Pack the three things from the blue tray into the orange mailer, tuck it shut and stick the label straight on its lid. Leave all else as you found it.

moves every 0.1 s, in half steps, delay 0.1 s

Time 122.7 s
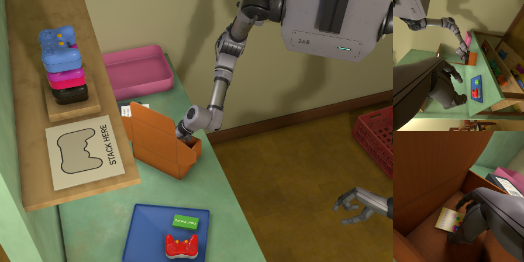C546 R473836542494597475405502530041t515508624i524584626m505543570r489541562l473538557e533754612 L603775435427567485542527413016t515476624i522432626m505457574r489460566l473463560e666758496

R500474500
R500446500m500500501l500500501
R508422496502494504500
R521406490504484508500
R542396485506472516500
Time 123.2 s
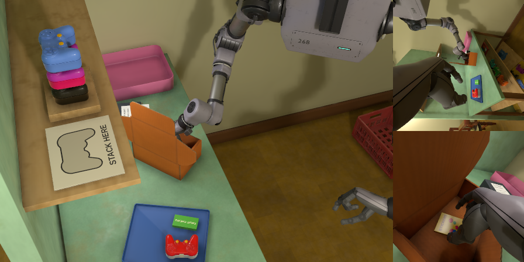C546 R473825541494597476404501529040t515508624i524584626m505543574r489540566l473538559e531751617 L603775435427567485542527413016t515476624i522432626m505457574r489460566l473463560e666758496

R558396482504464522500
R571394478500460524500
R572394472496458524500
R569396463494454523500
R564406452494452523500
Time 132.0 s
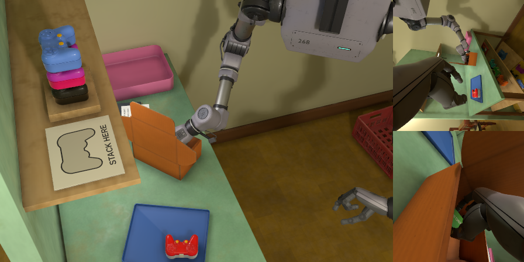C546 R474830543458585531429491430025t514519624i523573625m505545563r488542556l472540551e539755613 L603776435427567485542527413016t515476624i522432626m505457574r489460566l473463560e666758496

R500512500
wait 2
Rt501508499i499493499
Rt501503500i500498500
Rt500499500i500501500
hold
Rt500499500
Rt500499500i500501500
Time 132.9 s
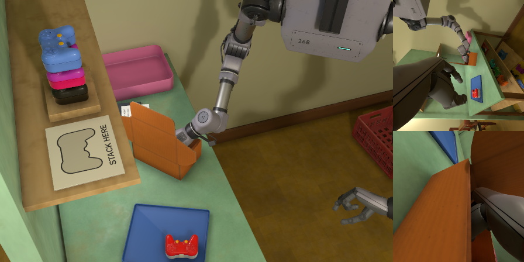C546 R474833543458586531429491430028t514517624i523575625m505545563r488542556l472540551e539756611 L603776435427567485542527413016t515476624i522432626m505457574r489460566l473463560e666758496

Rt500497500i500503500
Rt500495500i500505500
Rt500496500i500503500
Rt500498500i500501500
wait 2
R500496500
R500474500
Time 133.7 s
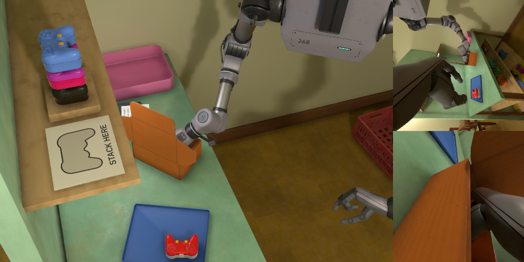C546 R474833543458586531429491430034t513513624i523579625m505545563r488542556l472540551e539756611 L603776435427567485542527413016t515476624i522432626m505457574r489460566l473463560e666758496

R503448499500498500500t501500500m500499504r500499504l500499503
R522428493496490499500m500499506r500499505l501498505
R546418486492482502500t501500500m500500506r500499505l501498506
R575420476486472500500t501500500i500501500m500500506r500499505l500499505
R592424468480462501500m500500505r500499505
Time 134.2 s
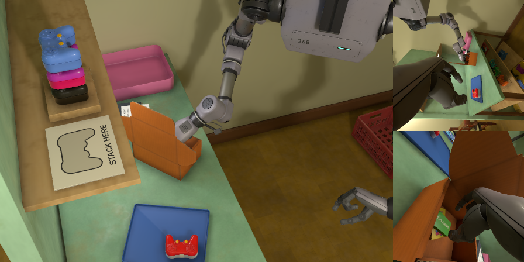C546 R480817541456587523436487424033t514513624i523579625m505544569r488541561l473538556e540751619 L603776435427567485542527413016t515476624i522432626m505457574r489460566l473463560e666758496

R599428461477456501500m500499504l500500502
R597432455477454499500
R586434438472454498500m500500501
R571442420470460499500m500500501
R545454400470470501500
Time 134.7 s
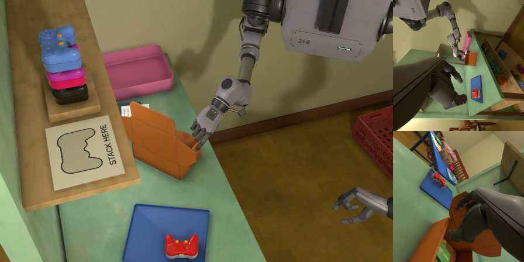C546 R504799526454588486469469410033t515513624i523580625m505543574r489540566l473538559e557742629 L603776435427567485542527413016t515476624i522432626m505457574r489460566l473463560e666758496

R518466382473480504500
R494484375481488506500
R482500374490494508500
R474518375501498506500
R471528376509498504500
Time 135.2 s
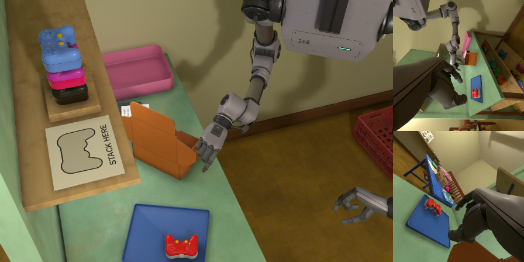C546 R505794494453581466483454413033t515513624i523580625m505543574r489540566l473538559e567756607 L603776435427567485542527413016t515476624i522432626m505457574r489460566l473463560e666758496

R466538380517498504500
R462544382522500503500
R461548386526500501500
R463548387530500499500
R469548389531498497500
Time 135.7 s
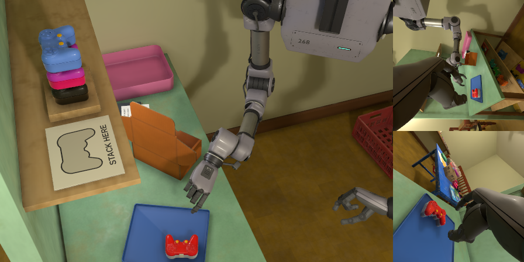C546 R496806463451585482484471406033t515513624i523580625m505543574r489540566l473538559e558767571 L603776435428567485542527413016t515476624i522432626m505457574r489460566l473463560e666758496

R477544399528496495500
R487544421522496496500
R495540448514496497500
R500528476507498497500
hold
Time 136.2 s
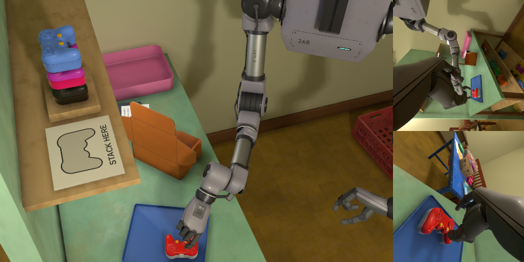C546 R492817442454589498487491401033t515513624i523580625m505543574r489540566l473538559e548764540 L603775435427567485542527413016t515476624i522432626m505457574r489460566l473463560e666758496

hold
hold
R494520498
R486542495
R482550498
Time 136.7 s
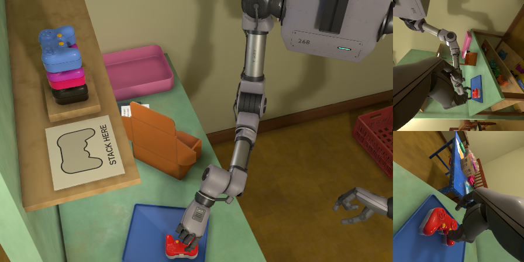C546 R491821441454589498487491401033t515513624i523580625m505543574r489540566l473538559e547763538 L603776435427567485542527413016t515476624i522432626m505457574r489460566l473463560e666758496

R484548499
R488540499
R491530499
R496516499
hold
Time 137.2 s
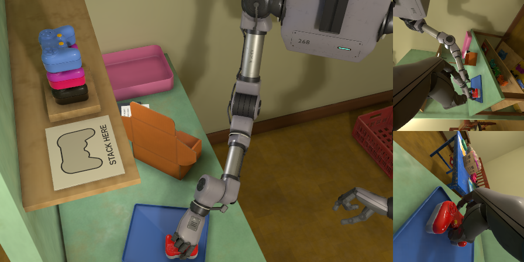C546 R487831441454589498487491401033t515513624i523580625m505543574r489540566l473538559e541761534 L603776435427567485542527413016t515476624i522432626m505457574r489460566l473463560e666758496

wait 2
Rt500502500i500498500
Rt500505500i499495500
Rt500508500i499492500
Rt500510500i499490500
Rt500502500i500498500
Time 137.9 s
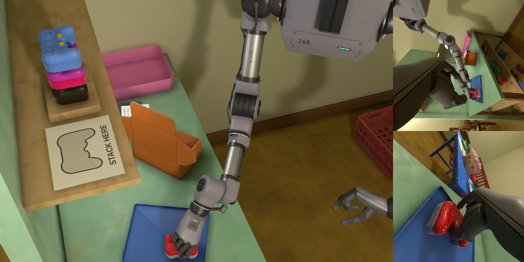C546 R487831441454589498487491401025t515519624i523574626m505543574r489540566l473538559e541761534 L603776435427567485542527413016t515476624i522432626m505457574r489460566l473463560e666758496

Rt501508498i500492498m500500498r500500499l500500499
Rt502516497i499484496m500500497r500500497l500500497
Rt502519496i499481495m500500497
Rt502520496i499480495m500500497r500500497
Rm500500497r500500497l500500498
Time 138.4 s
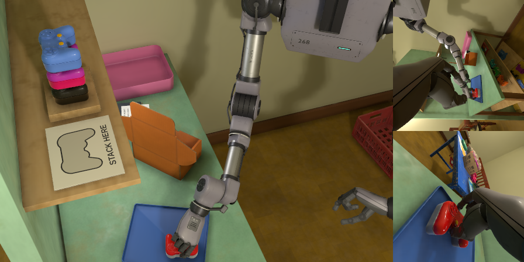C546 R487831441454589498487491401021t514521624i523572625m505543571r489540563l473538556e541761534 L603776435427567485542527413016t515476624i522432626m505457574r489460566l473463560e666758496

R500496500m500500497l500500498
R499480502m500500497r500500497l500500498
R501464503m500500497l500501498
R508454517498500499500m500500497r500501497l500501498
R519454540497498501500
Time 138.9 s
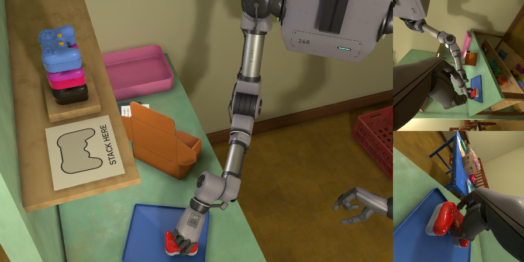C546 R487826442454589498487491401021t514521624i523572625m505543566r489540559l473538553e542762536 L603775435427567485542527413016t515476624i522432626m505457574r489460566l473463560e666758496

R537462569494496498500m500501497r500501498l500501498
R554468588493494493500
R561472598492494487500
R562470601491494484500t504519495i498480494m500501499r500501499l500501499
R560470600494494481500
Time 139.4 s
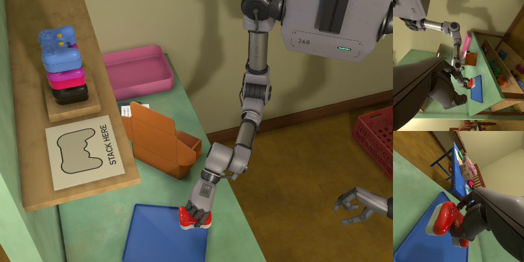C546 R500816462461591490490485402022t514521624i523572625m505544563r488542556l472539551e554768560 L603775435427567486542527413016t515476624i522432626m505457574r489460566l473463560e666758496

R559470601493496478500
R556470606494496477500
R550472607497496476500
R541472610500498476500
R530474615501502477500
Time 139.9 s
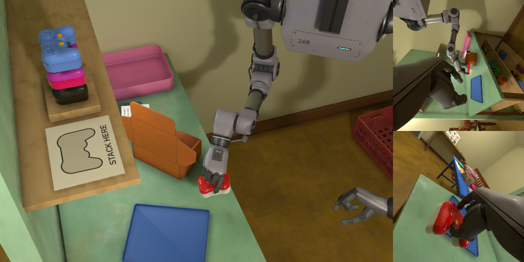C546 R516808490480597484491482402022t514521624i523572625m505545562r488543556l472540551e565764589 L603775435427567486542527413016t515476624i522432626m505457574r489460566l473463560e666758496

R513478616508508481500
R497482617515512486500
R470486608518518495500
R445488601521526505500
R424490583523534516500
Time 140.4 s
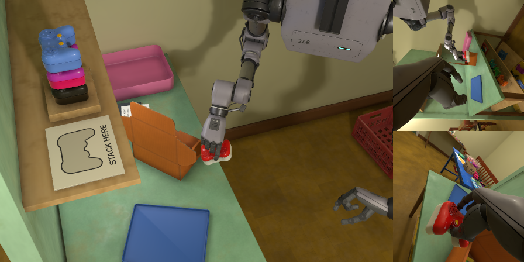C546 R515802521490599495478493403022t514521624i523572625m505545562r488543556l472540551e557751619 L603776435427567486542527413016t515476624i522432626m505457574r489460566l473463560e666758496

R407492565520538524500
R395500551517540529500
R388506547513540531500
R392512537508538530500
R404518531505532528500
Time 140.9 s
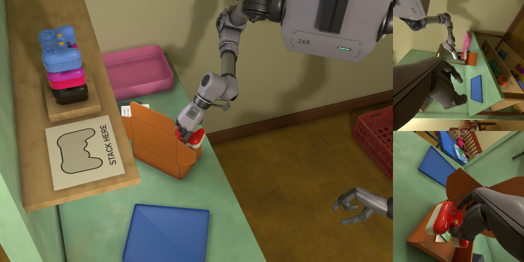C546 R488802538471594517447499415022t514521624i523572625m505545562r488543556l472540551e534741629 L603776435427567485542527413016t515476624i522432626m505457574r489460566l473463560e666758496

R420524525501522523500
R440526520501514516500
R467516513502508508500
R488506504
hold
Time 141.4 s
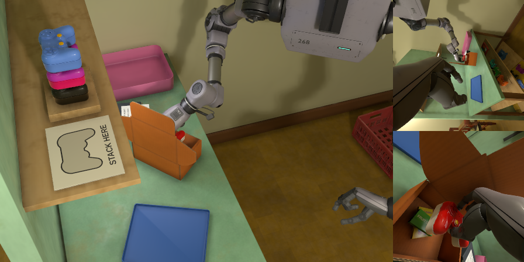C546 R472806543462589523435492424022t514521624i523572625m505545562r488543556l472540551e522739627 L603775435427567485542527413016t515476624i522432626m505457574r489460566l473463560e666758496

R500500500499500502500
R500500500
hold
R500504500
R500526500
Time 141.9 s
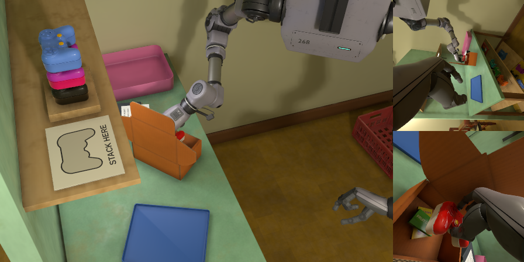C546 R472807543461589523435491425022t514521624i523572625m505545562r488543556l472540551e523739627 L603776435427567485542527413016t515476624i522432626m505457574r489460566l473463560e666758496

R500550500
R501562498
R500562500
R500550500
R500540500
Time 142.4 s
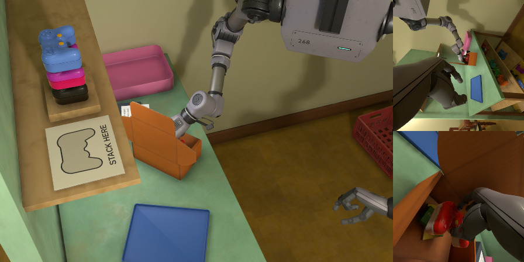C546 R472820543461589523435491425022t514521624i523572625m505545562r488543556l472540551e530746622 L603775435427567485542527413016t515476624i522432626m505457574r489460566l473463560e666758496

R500528500
R500522500
R500512500
R500504500t504519496
hold
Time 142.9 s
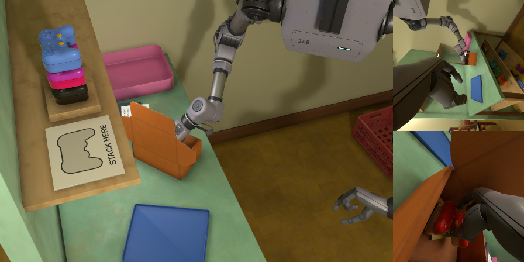C546 R472826543461589523435491425022t514521624i523572625m505545562r488543556l472540551e532749619 L603776435427567485542527413016t515476624i522432626m505457574r489460566l473463560e666758496

hold
Rt503515497i499485496
Rt501505499i500495499
Rt499500500i500501500
Rt500499500
Ri500501500
Rt500499500
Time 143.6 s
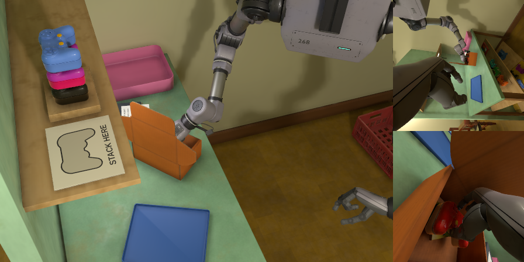C546 R472826543461589523435491424026t514519624i523574625m505545562r488543556l472540551e532749619 L603776435427567485542527413016t515476624i522432626m505457574r489460566l473463560e666758496

Rt500497500i500503500
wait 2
Rt501499500m500499505r500498504l500498504
Rm500498507r500497506l500499504
Rm500499508r500498508l500499505
R500496500m500500506l500499505
R500472500m500500505r500500504
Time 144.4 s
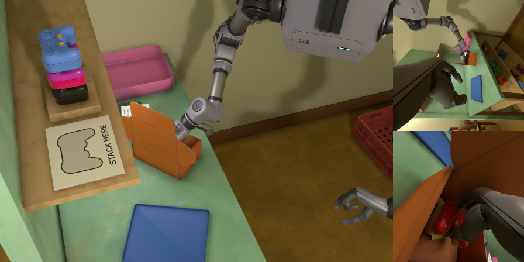C546 R472826543461589523435491425029t515516624i523577625m505543570r489540563l473539555e532749619 L603776435427567485542527413016t515476624i522432626m505457574r489460566l473463560e666758496

R500448500l500499503
R507434497503492499500
R517434492505480496500
R535450485506464495500
R548468480509448494500
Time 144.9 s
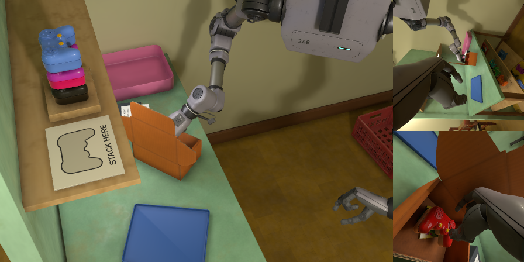C546 R475812542460589521443494418029t515516624i523577625m505543574r489540565l473537559e527743625 L603775435427567485542527413016t515476624i522432626m505457574r489460566l473463560e666758496

R557478474507440493500r500500501
R559480470506438492500
R558482469503438492500
R558482469500438493500
R558482469497440491500
